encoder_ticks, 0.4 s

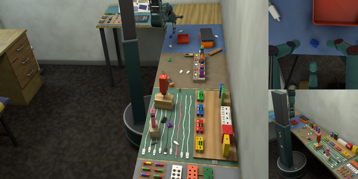R joints -69 1 95 -15 -59 -156, 239 337 63, 0 0 -100, -67 -74 0, 68, tips 0 -42 152, 37 21 152, -37 21 152. Torso joints 811. Base. Camera -112 -1834 1148, -1 79 -61, 99 -7 -10
1268,2062,3123,1873,1380,278,68,0,-42,152,37,21,152,-37,21,152,811,0,0,2048

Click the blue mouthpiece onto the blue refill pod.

1266,2064,3115,1874,1386,276,69,0,-42,152,37,22,152,-37,21,152,811,0,0,2048
